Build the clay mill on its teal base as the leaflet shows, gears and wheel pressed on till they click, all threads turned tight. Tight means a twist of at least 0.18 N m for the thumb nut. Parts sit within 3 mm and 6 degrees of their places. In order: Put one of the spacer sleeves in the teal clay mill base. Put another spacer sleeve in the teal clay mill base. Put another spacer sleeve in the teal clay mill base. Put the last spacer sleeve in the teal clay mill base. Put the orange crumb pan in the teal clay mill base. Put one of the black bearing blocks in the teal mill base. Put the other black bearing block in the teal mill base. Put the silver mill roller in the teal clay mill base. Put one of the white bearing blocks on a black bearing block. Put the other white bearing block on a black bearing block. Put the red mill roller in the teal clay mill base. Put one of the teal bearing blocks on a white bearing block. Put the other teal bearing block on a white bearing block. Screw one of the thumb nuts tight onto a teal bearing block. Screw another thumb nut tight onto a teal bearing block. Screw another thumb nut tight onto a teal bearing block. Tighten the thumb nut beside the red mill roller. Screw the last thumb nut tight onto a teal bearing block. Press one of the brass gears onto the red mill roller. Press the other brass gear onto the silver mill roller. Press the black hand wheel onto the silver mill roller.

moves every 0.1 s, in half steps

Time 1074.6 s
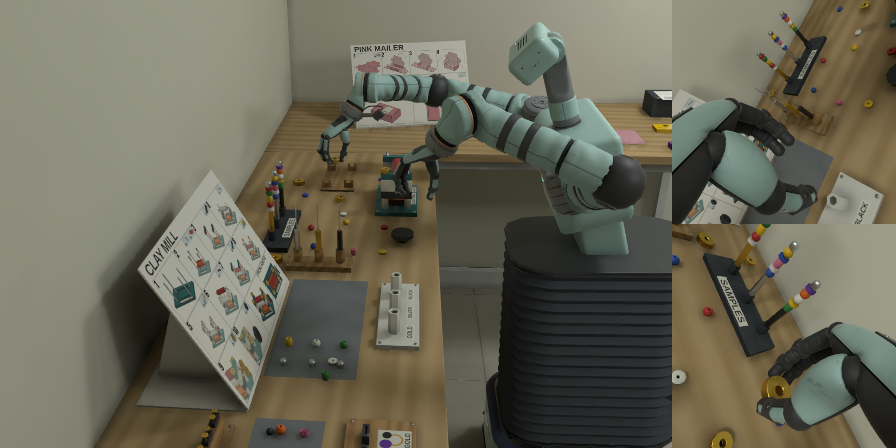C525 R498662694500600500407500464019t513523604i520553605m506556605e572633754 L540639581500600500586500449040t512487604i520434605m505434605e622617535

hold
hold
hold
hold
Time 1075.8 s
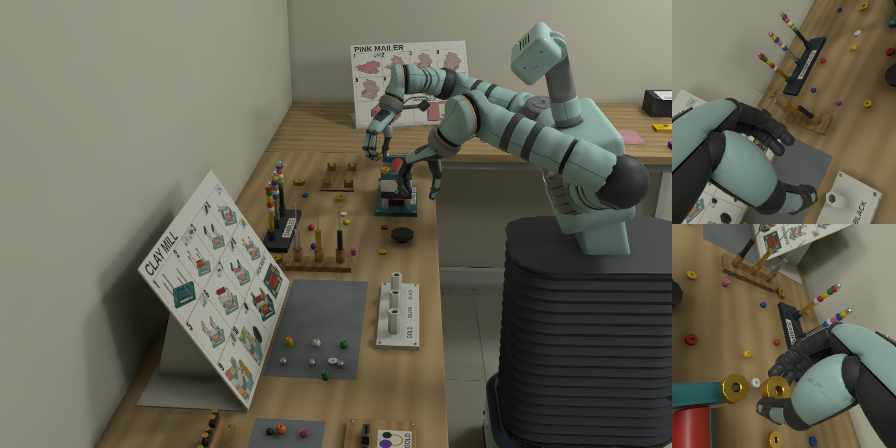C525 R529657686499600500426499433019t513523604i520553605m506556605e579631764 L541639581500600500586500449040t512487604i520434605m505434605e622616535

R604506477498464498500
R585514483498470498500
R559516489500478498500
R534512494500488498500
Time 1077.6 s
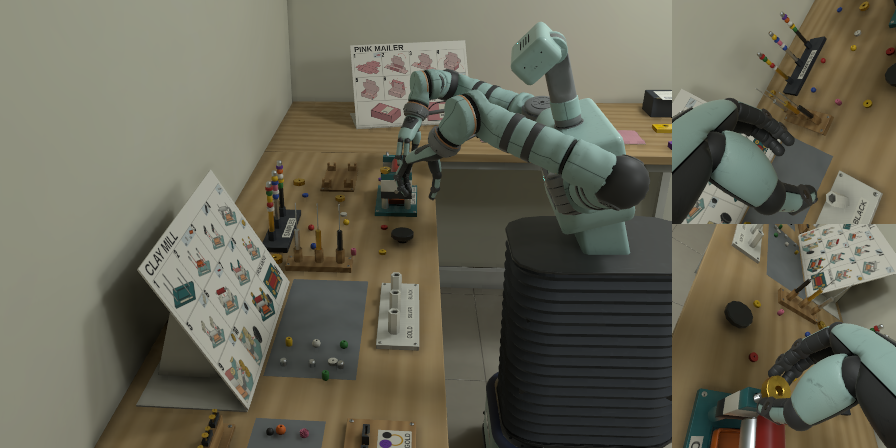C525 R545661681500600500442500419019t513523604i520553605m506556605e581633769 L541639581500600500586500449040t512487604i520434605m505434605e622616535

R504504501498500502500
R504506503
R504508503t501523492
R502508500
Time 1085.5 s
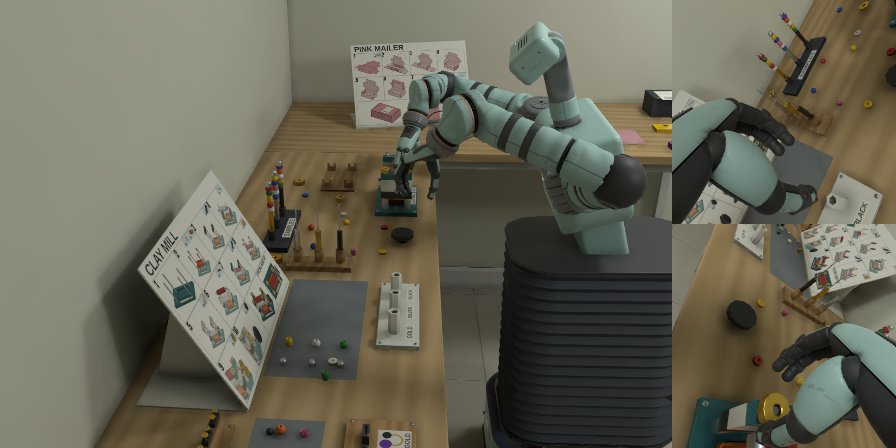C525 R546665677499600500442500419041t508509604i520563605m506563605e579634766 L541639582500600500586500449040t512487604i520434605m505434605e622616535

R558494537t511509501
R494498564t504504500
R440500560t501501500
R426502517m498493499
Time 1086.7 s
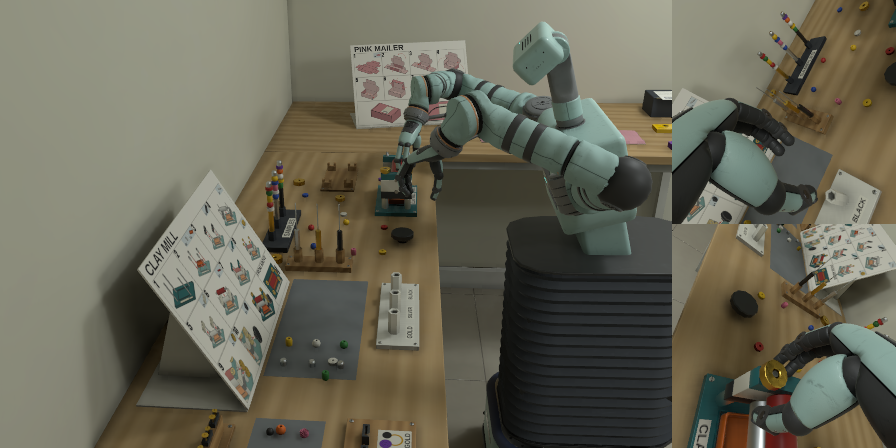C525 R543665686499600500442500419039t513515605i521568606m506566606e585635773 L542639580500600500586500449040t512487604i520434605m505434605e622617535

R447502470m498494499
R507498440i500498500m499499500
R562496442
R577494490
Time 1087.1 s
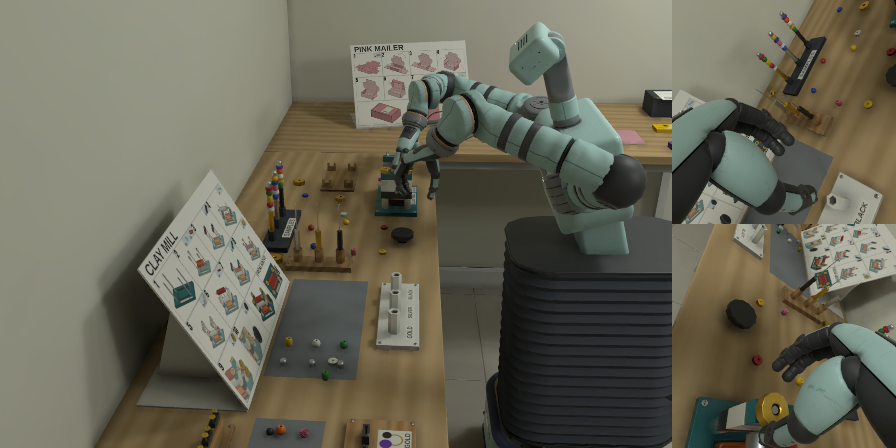C525 R546666677500600500442500419042t506509604i520563605m505564605e579634766 L541639582500600500586500449040t512487604i520434605m505434605e622616535

R560494536t513509501
R496498562
R442500560t501501500
R423500518t499500500
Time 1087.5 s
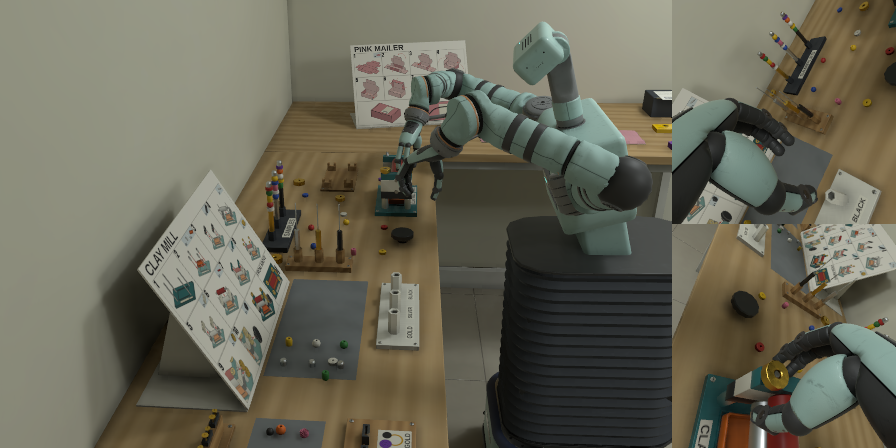C525 R543665686499600500442500419039t514515604i522568606m505566606e585634773 L542639580500600500586500449040t512487604i520434605m505434605e622617535

R445500469m499493499
R507498440m500498500
R562496440
R568494476
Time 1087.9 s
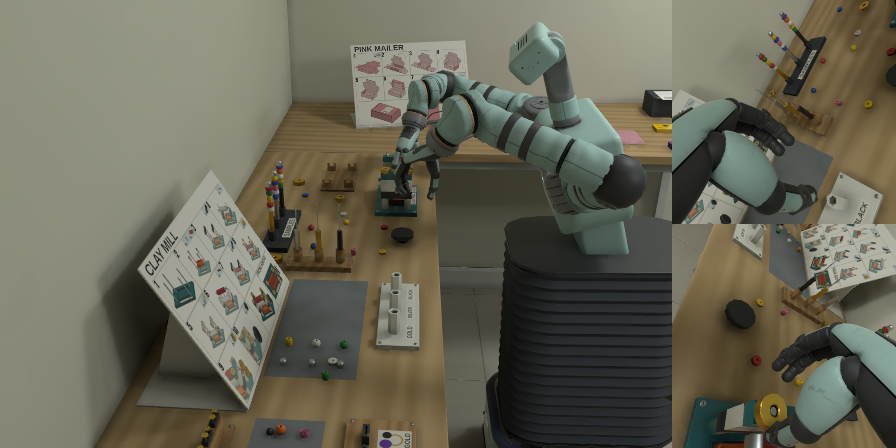C525 R545666677500600500442500419043t501507603i520564605m505563606e579633766 L540639582500600499586500449040t512487604i520434605m505434605e622616535

R545496508t518506502
R501496527t508506501
R472498531t502502500
R475500524t499500500
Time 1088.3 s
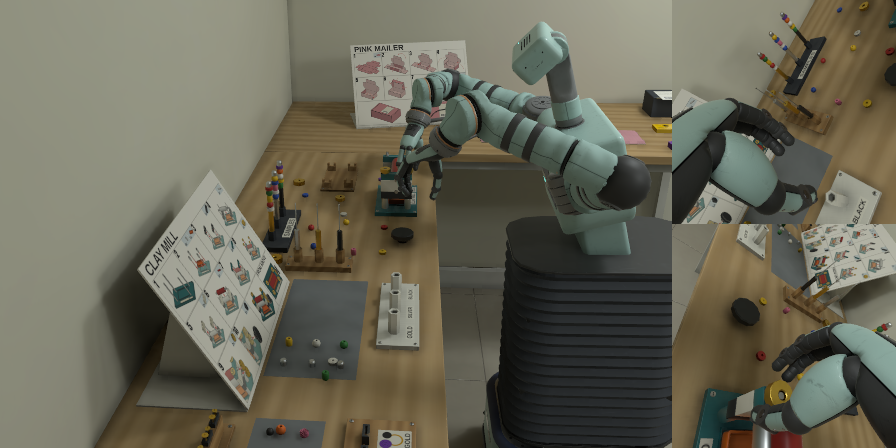C525 R545665681500600500442500419035t514516605i520564605m505563606e582634769 L541639581500600500586500449040t512487604i520434605m505434605e622616535

hold
hold
hold
R502496500
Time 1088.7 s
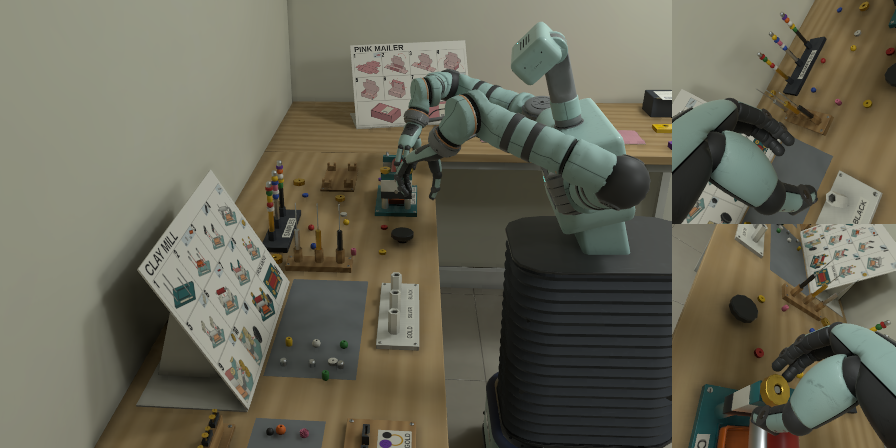C525 R545665682499600500442500419036t513515605i520564605m505563606e582634770 L541639581500600500586500449040t512487604i520434605m505434605e622616535

hold
hold
R502498500498498500500
R504496499498492500500
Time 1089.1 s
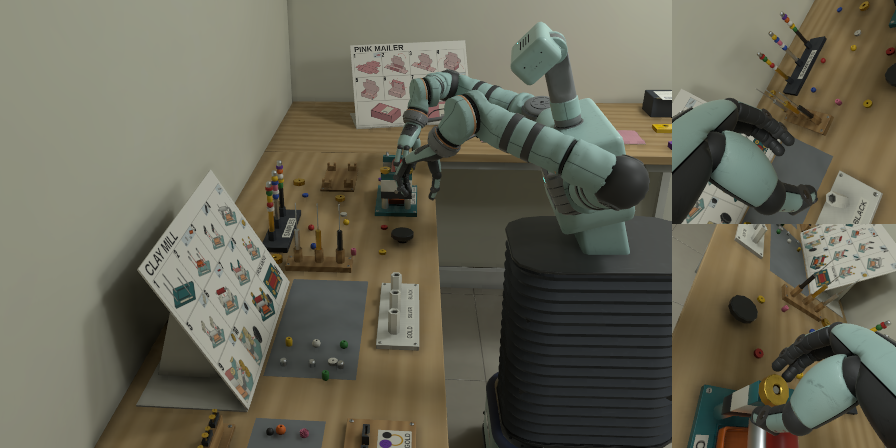C525 R545665682500600499443499418036t513515605i520564605m505563606e582634770 L541639581500600500586500449040t512487604i520434605m505434605e622616535

R504496501500488500500
R502498502500498500500
R502498502500508500500
R502496500500508500500
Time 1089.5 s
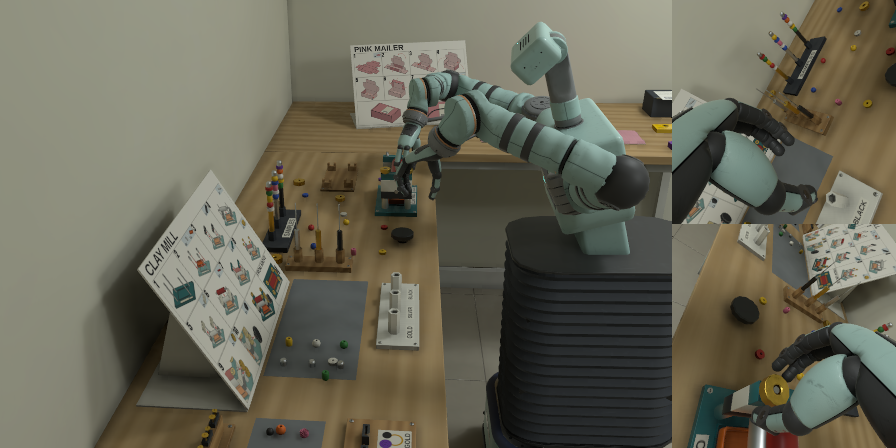C525 R545665682500600499443500418036t513515605i520564605m505563606e582634770 L541639581500600500586500449040t512487604i520434605m505434605e622616535

hold
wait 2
Rt500506500i500494500m500494500
Rt500512500i500488500m500489500
Rt500505499i500498500m500497499
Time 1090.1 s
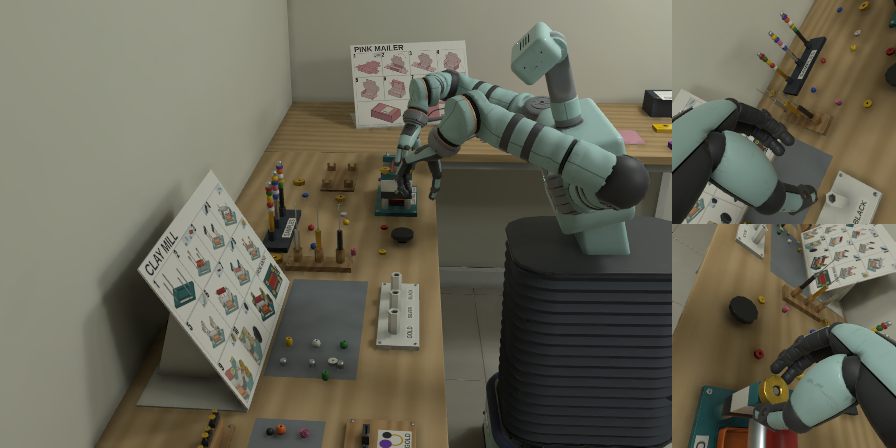C525 R545665681500600499442500418026t513520605i520558606m505558606e582634769 L541639581500600500586500449040t512487604i520434605m505434605e622616535

Rt501513496i499495498m500494497
Rt502522493i498492497m500492496
Rt503527490i498489496m500489495
R502496500500516500500i499490497
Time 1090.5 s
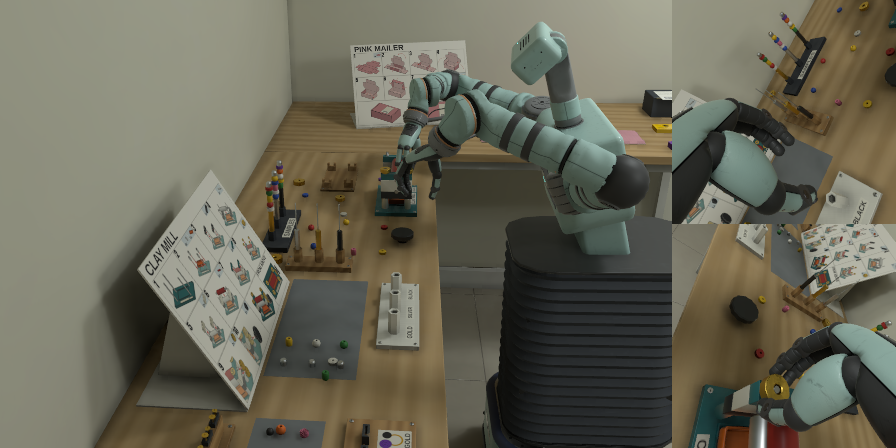C525 R545665682500600499442500418020t513523604i519555604m505555604e582634770 L541639581500600500586500449040t512487604i520434605m505434605e622616535

R502496500500544500500t502527490i499489497m499488496
R502496498500562500500e495468485
R500496500500568500500t505526490m499487495
R500498500500562500500t509526489m499486494
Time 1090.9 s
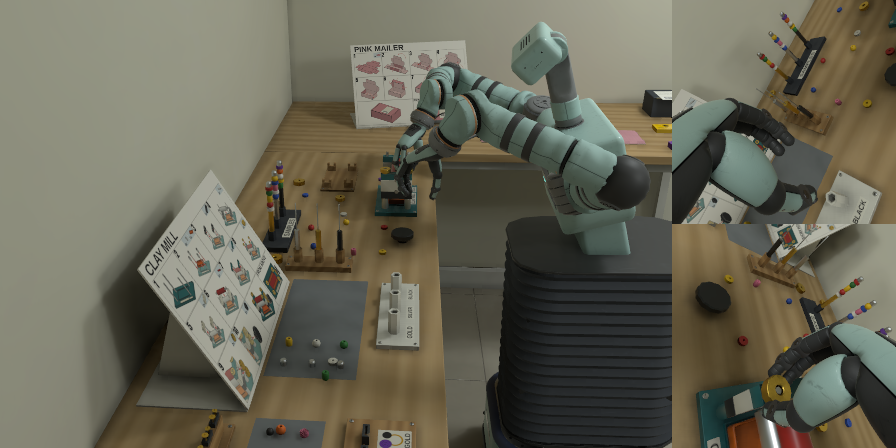C525 R545665681500600499415500448019t508524604i520553604m505556605e581627767 L541639581500600500586500449040t512487604i520434605m505434605e622617535

R500496500500550500500
R498496502500542500500
R498496502500540500500
R500496502500530500500t511527490i498493498m500485494
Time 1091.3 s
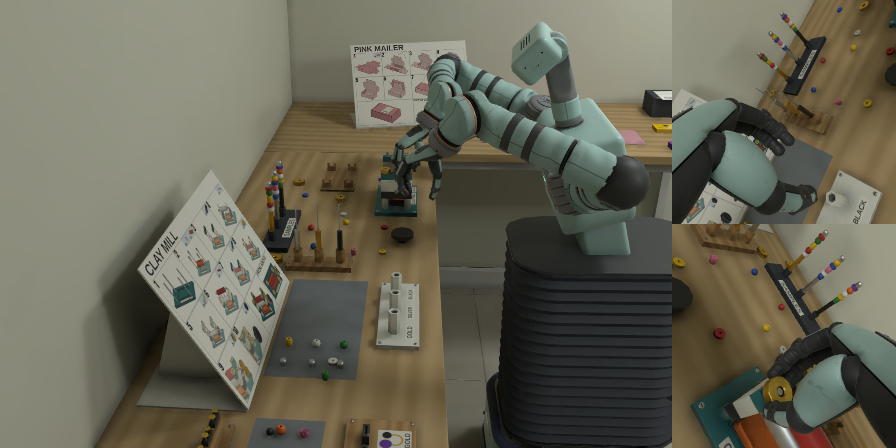C525 R545665681500600499402500479018t507523603i520552604m505556605e580620761 L541639581500600500586500449040t512487604i520434605m505434605e622617535

R500496502502516500500
Rt513527489
R501498504500502500500
Rt504525489i498493497m498485493
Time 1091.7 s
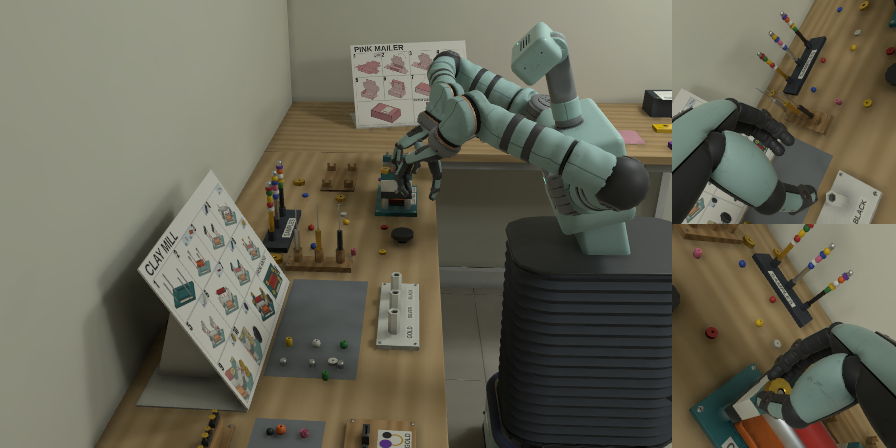C525 R545665680500600500401500485012t520529603i520551604m506556605e579618759 L541639581500600500586500449040t512487604i520434605m505434605e622617535

Rt497518492i499493497m498484492
R503496507500508500500t494515493i499492497m499487494
R505496507500524500500t494509496i499493497m500488495
R507496507500534500500t494512494i499490496m500485494
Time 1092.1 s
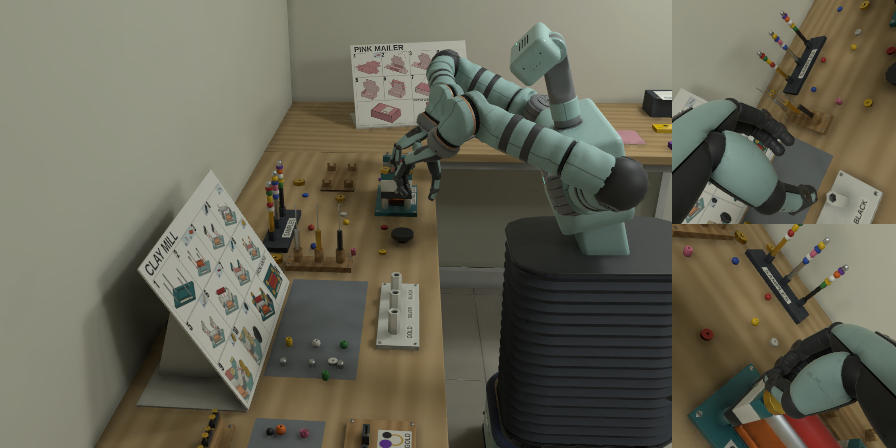C525 R544666680500600500400500494000t523543598i519548603m505553604e579616757 L541639581500600500586500449040t512487604i520434605m505434605e622617535

R505496505500536500500t494511495
R505496505500538498500i499490497
R505496505500538498500t494506498i498492498m498486495
R507498505500536498500t493500501i498494499m498489497
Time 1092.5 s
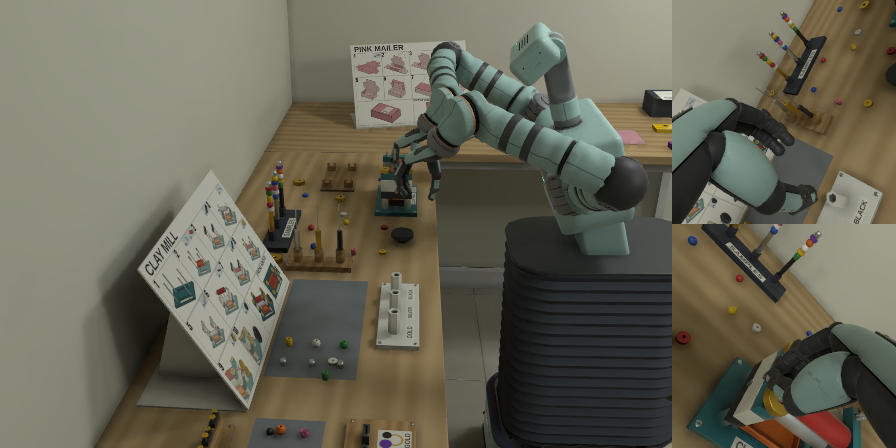C525 R543665680500600500402500522000t522544598i520549604m507552605e578609749 L541639581500600500586500449040t512487604i520434605m505434605e622617535

R509498504500536500500t493496502i499496499m498492497
R509498506500528500500t493494503i500498499m499493497
R509498506500514498500t492492504i500499500m499494498
Rt492491504i501500500m500495498
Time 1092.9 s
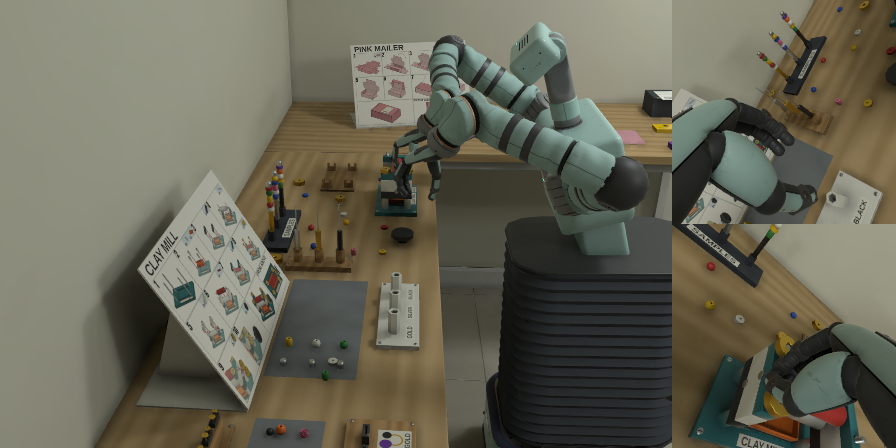C525 R543665680499600500408499540000t521542599i519549605m505553606e579604743 L541639581500600500586500449040t512487604i520434605m505434605e622616535

Rt492490504
Rt492489504i500501500m500496498
R506496503500500500500
hold
Ri500499500
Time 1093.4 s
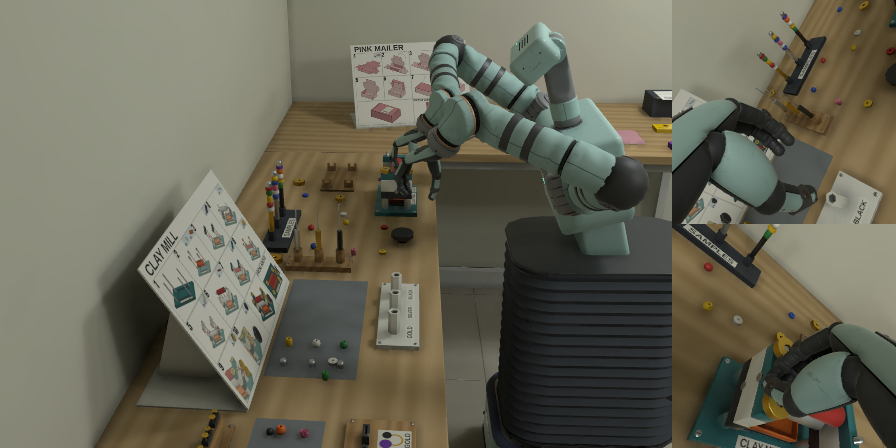C525 R542665680498600500409499540000t521540600i520550605m506552605e579604743 L541639581500600500586500449040t512487604i520434605m505434605e622616535

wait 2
Rt492489504i500501500m500499500
Rt492483504i500507500m500505500
Rt492477504i500512500m500510500
Rt492476504i500511500m500510500
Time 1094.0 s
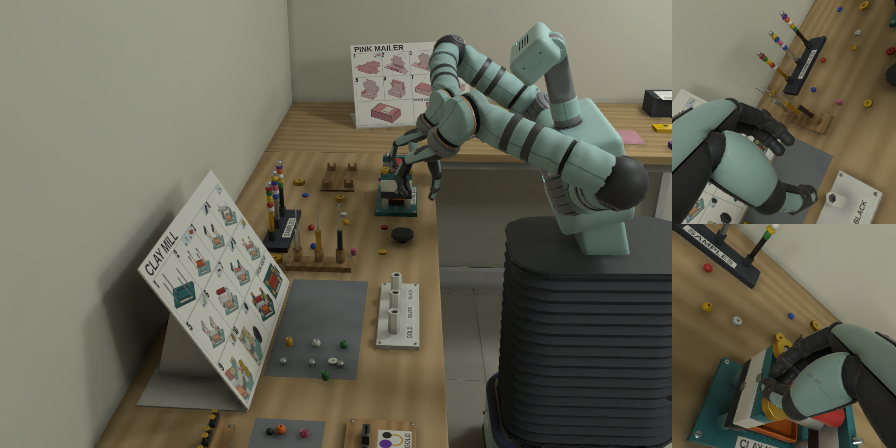C525 R543664680498600500409499540015t520531602i520559605m506559605e579604743 L541639581500600500586500449040t512487604i520434605m505434605e622616535

Rt490473503i500507500
Rt491482500
Rt498495500
Rt501502500
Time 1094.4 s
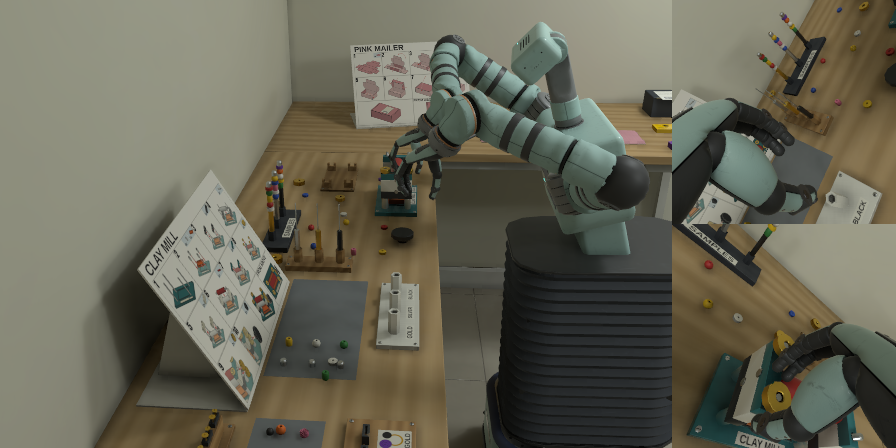C525 R543665680499600500408499540040t511511604i520563605m506563606e579604743 L541639581500600500586500449040t512487604i520434605m505434605e622617535

R504500501500490498500
R508500501498478498500t501503500
R507500503498472500500
R505498505500470500500
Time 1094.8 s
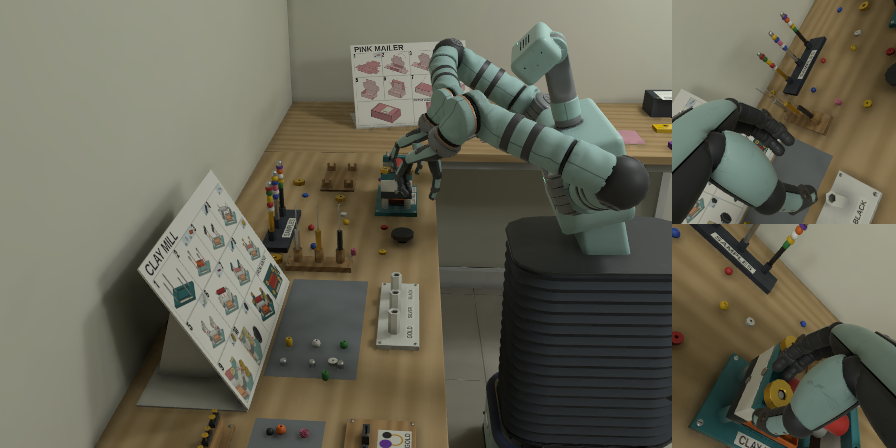C525 R544665680500600500403500525036t512514604i520563605m506563606e578607747 L541639581500600500586500449040t512487604i520434605m505434605e622617535

R504498503500470500500
R504498503500470500500
R504498503500470500500
R504498503500470500500
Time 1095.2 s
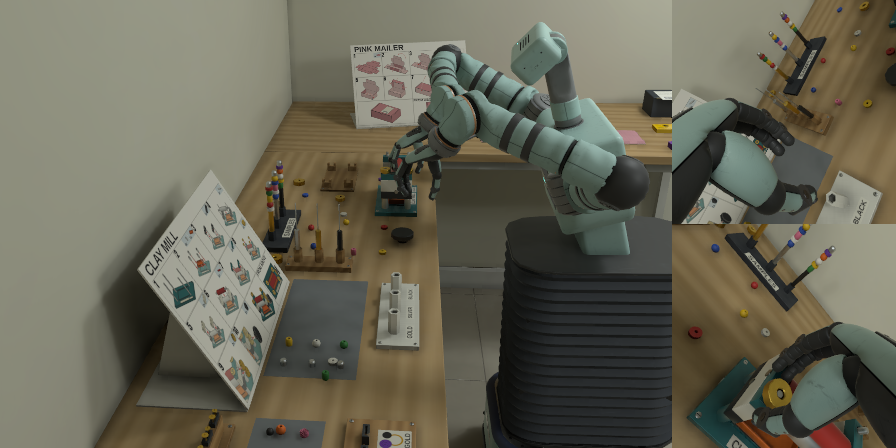C525 R544665680500600500400500502036t512515604i520563605m506563605e579613754 L541639581500600500586500449040t512487604i520434605m505434605e622617535

R502496502500472502500
R502496502498472502500
R504498503498470500500
R504498503500470500500
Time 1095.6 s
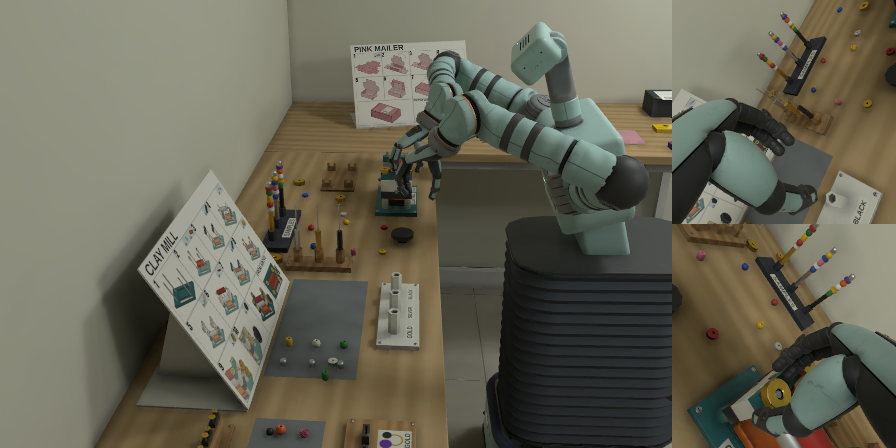C525 R544665681500600500402500479036t512515604i520563605m506563605e579618759 L541639581500600500586500449040t512487604i520434605m505434605e622617535

R502498502500470500500
R504498503500470500500
R504498503500472500500
R504496503500472500500
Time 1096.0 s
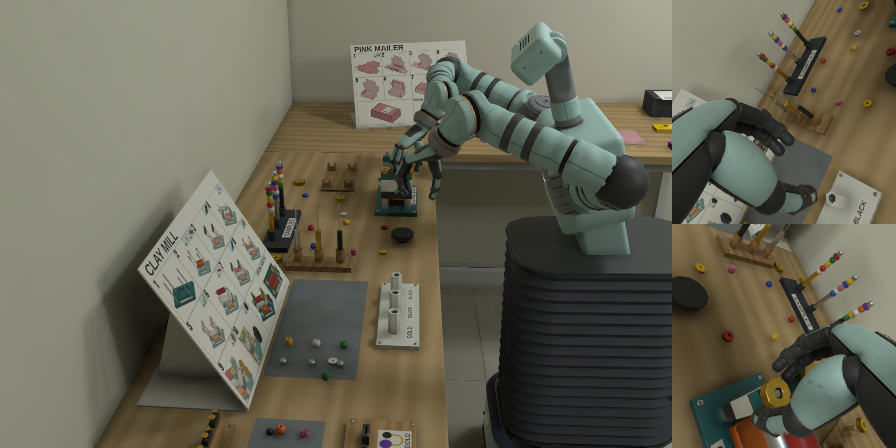C525 R544665681500600500409500458036t512515604i520563605m506563605e581623764 L541639581500600500586500449040t512487604i520434605m505434605e622617535

R502498502500470500500
R502498502498470500500
R504498503498470500500
R504496503500472500500
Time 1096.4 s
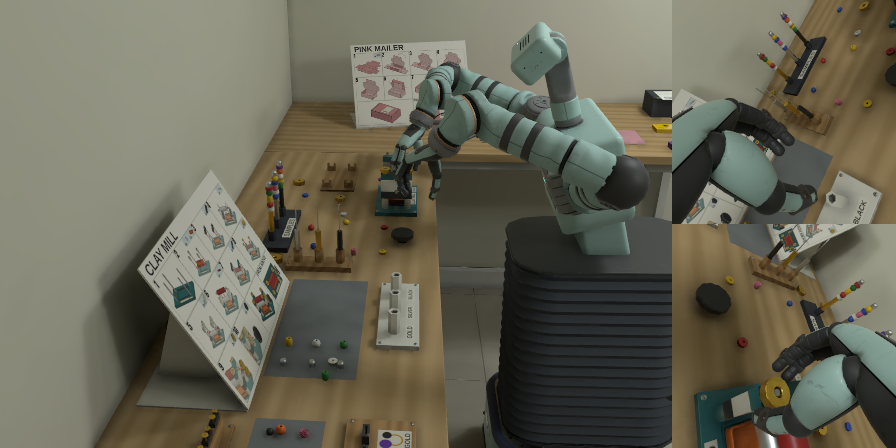C525 R545665681500600499421500439036t512515604i520563605m506563605e582628767 L541639581500600500586500449040t512487604i520434605m505434605e622617535

R504496503500472500500
R502498502500470500500
R502498502500470500500
R504498503500472500500
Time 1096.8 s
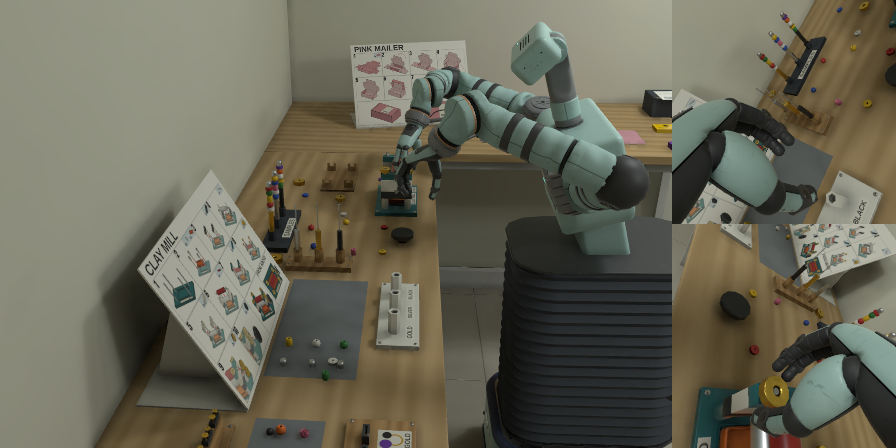C525 R545665681500600500437500423036t512515604i520563605m506563605e582632769 L541639581500600500586500449040t512487604i520434605m505434605e622617535

R504498503500480500500
hold
R502496500500498500500
hold
hold
